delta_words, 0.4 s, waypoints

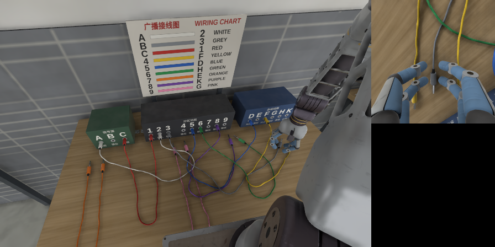R 421 610 440, -3 100 -5, -85 0 53, 22, tips 18 -19 146, 18 19 146, -18 19 146, -18 -19 146. Base. Head -10 47. Camera 637, 0 73 68, 100 0 0

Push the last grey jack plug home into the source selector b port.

R down 16 away 1 cw 1 open 1t500500500i500500500m500501501r500498501 B500500500
